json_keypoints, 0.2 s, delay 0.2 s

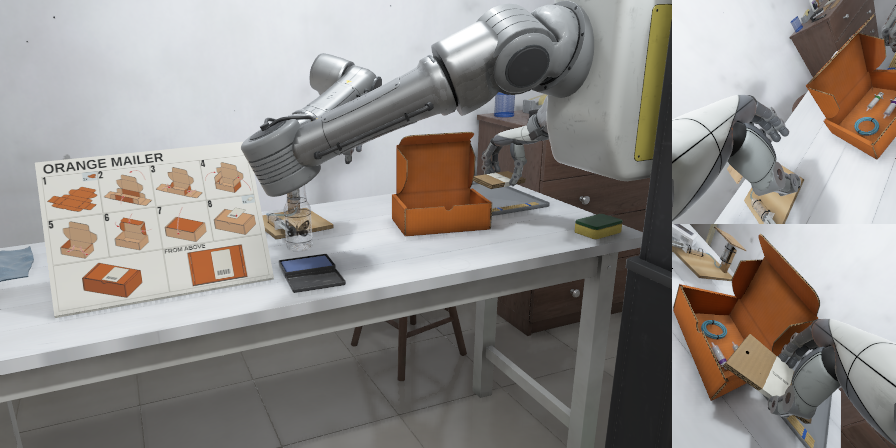R 542 -79 875, 22 3 -97, 91 35 22, 51, tips 13 16 134, 25 82 136, 7 83 136, -11 78 131. L 604 290 962, 12 -7 -99, -84 52 -14, 59, tips 12 -13 134, 25 -88 135, 7 -88 135, -12 -89 131. Base. Camera -699 803 1263, 89 -32 -32, -35 -94 -3
{"right": {"points": [514.9, -82.8, 991.7, 509.6, -91.7, 867.0, 574.2, -66.7, 882.6], "thumb": [12.8, 15.5, 133.9], "index": [24.6, 82.5, 135.7], "middle": [6.5, 83.0, 135.5], "ring": [-11.0, 78.0, 131.1]}, "left": {"points": [590.0, 298.5, 1081.2, 570.7, 310.4, 957.0, 637.0, 269.7, 967.6], "thumb": [12.5, -13.2, 133.8], "index": [24.7, -88.0, 135.1], "middle": [6.7, -88.0, 135.1], "ring": [-11.5, -89.0, 131.2]}, "base": [0.0, 0.0, 0.000]}

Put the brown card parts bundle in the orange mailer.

{"right": {"points": [469.0, -28.4, 996.7, 471.3, -29.7, 873.4, 525.7, -26.9, 887.2], "thumb": [10.8, 33.5, 130.9], "index": [23.8, 71.3, 134.1], "middle": [5.9, 77.6, 134.1], "ring": [-11.3, 77.8, 130.7]}, "left": {"points": [589.7, 298.6, 1081.3, 570.6, 310.5, 957.1, 636.6, 269.9, 967.7], "thumb": [12.1, -13.2, 133.8], "index": [24.6, -87.8, 135.4], "middle": [5.9, -87.9, 135.1], "ring": [-11.5, -88.9, 131.2]}, "base": [0.2, -0.2, 0.000]}
